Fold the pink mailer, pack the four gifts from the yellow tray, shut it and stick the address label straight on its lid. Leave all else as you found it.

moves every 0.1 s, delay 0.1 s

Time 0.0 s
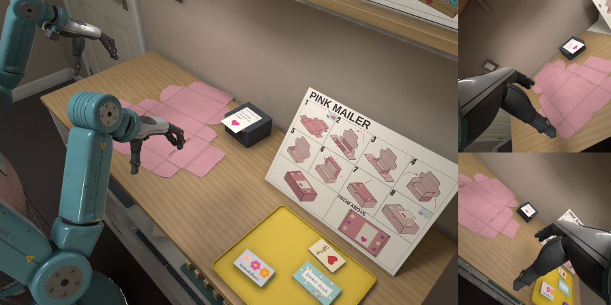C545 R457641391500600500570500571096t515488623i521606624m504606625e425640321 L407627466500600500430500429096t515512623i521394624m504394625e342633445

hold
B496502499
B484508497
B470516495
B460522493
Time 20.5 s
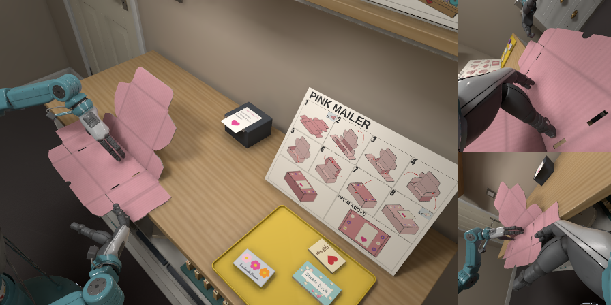C545 R412689380428498570565533568096t515488623i522605624m504606626e369685298 L402696453516598515432500573096t515512623i522394624m504393626e311664470

R474534495499519492500e449480484 L500510500499500504500
R478528499498516494500e461482490
R479518509499510496500e476487491 L500509500m501500500
R477508519500505498500e490491490
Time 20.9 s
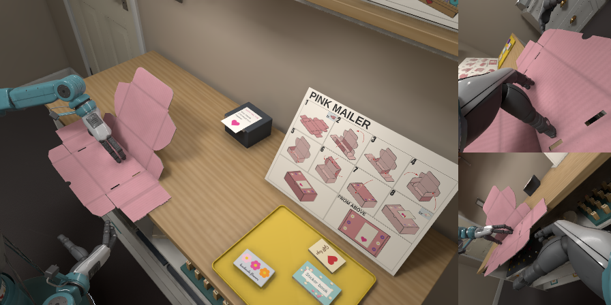C545 R402702379449506586584526548096t515488623i522605624m504606626e347678291 L402698453513598511432501573096t515512623i521394624m503394625e312663469

R472502529e500493489
R466500536e507496490 Lm501500501
R463500538e511499493
R464500537e511503499 Lm502500501
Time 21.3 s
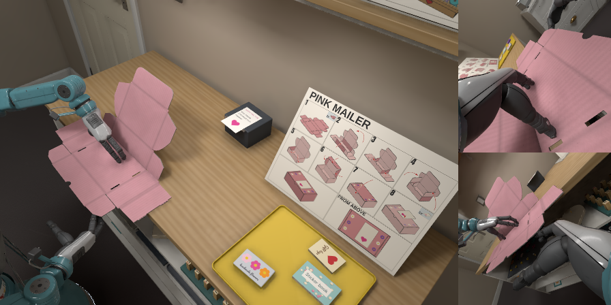C545 R389703392451506587585524546096t515488623i522605624m504606626e346675287 L402698453514598511432501573096t515513623i521394624m503394625e312663469

R472497528e511504500
R482493518 Lt500499500i499500500
R491484508
R497473503 Lm502500502
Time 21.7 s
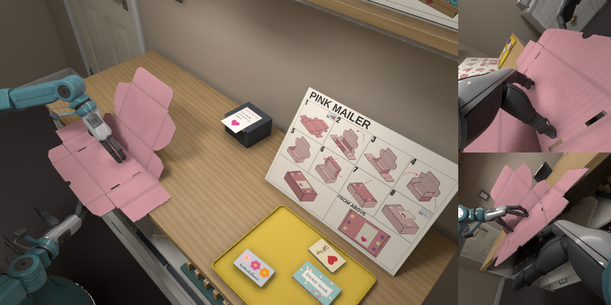C545 R378701403451506587585525546096t515488623i521606624m504606626e349676287 L403698453514598511432501573096t515513623i521394624m504394625e312663469

R502468504e488498504
R508467508i501500500e494503509 Lm502499502
R514471513e503510514 Lt500498501
R520476518e512517519 Li501500500
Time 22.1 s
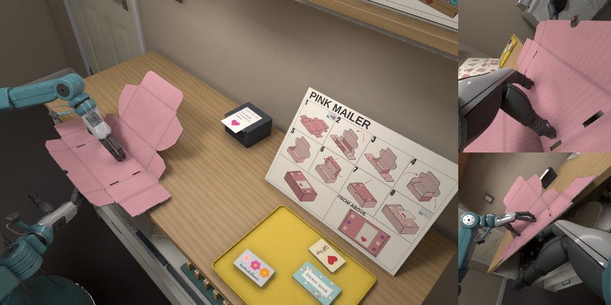C545 R379688404451506587585525546096t515488623i519605624m504606626e345675289 L403696453514598511431501573096t514513622i520394624m504395626e312663469

R525483522499500499500e523521523 Lt501497501m502498500
R527490525497499497500e533522524 Lm502498499
R526499525493497495500i505509497e540520524 Lt502497501i502501500
R524506524490496493500i505509497m501502499e543516523 Lt502497501i503501500m503498499
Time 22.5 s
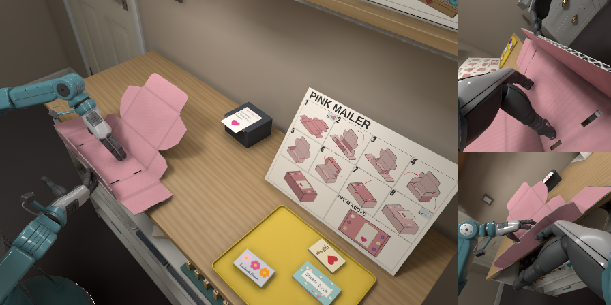C545 R388683413450511586585526546096t515488623i519602625m502603626e353683297 L403696453514598512431501572096t514513623i519394624m503394626e313663470

R519508519490496493500i504507498m502506498e535511520
R512508512491497494500i501504499e523507515 Li503498499
R507505506i499500500m502507499 Lm503502501
R504503503i498498501m501508499
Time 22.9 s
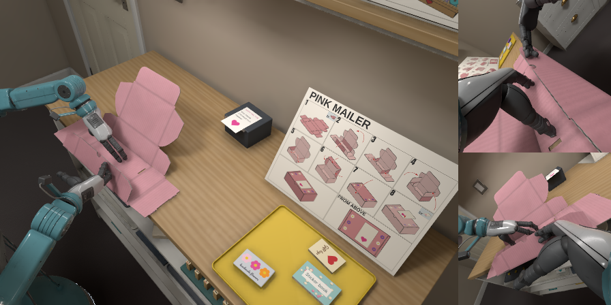C545 R394685419448526581585525546096t515488623i524609623m504601626e366688305 L403698453514598512431501572096t515512623i521396625m504391625e312663469

Ri498497501m501509498 Li503498499m503503501
Rm500509498 Lt500499500i503497499
Rm500510498 Lm503504501
Rm500510498 Lt500499499
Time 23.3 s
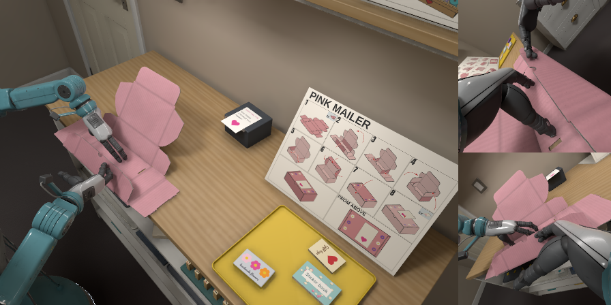C545 R394686419448527581585525546096t515488623i521604625m505603626e367688306 L403698453514598512431501572096t516512623i521395625m504391625e313663469

Lm503505501
Rm500510497 Li502497499
Rm499510497 Lt501497501m503506501
Lt501495502
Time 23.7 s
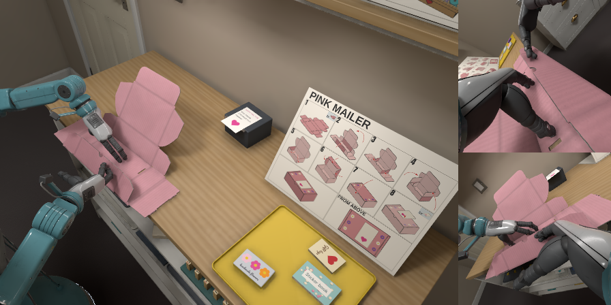C545 R394686419448527581585525546096t515488623i521604625m505605625e367688306 L403698453514598512431501572096t515512622i522394624m504391625e312663469

Rm499510498 Lm503507502
hold
hold
Rm499508498 Li500500499m502508502
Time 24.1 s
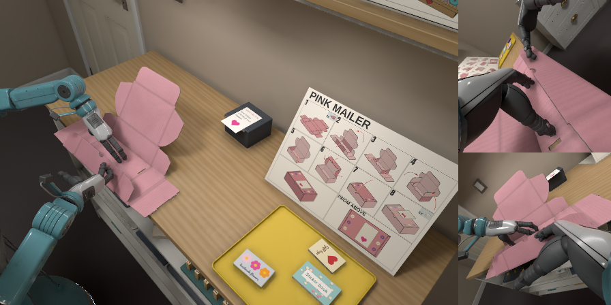C545 R394685419448527581585525546096t515488623i521604625m505607625e367688306 L403698453513598512431501572096t515510623i523393624m504391625e313663469

hold
Rm498508499 Lt501497500
Li500499499m503508502
Rm498507499 Lm503508502
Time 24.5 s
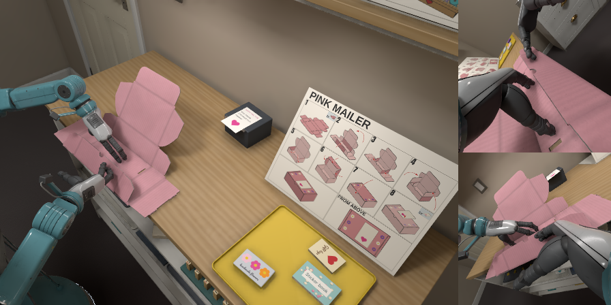C545 R394685419448527581585525546096t515488623i521604625m504607625e367688306 L403698453514598512431501573096t515510623i522395624m504392625e313663469

Lt501497501m503508502
Li500498499m503508502
Rm499506498
hold
Li500497498m503508501
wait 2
Rm499506499 Li500496498m503508501
Lt502498500
Li500495497
Li500495497
Li500494497m502507502
Rm499505498 Lt502498501
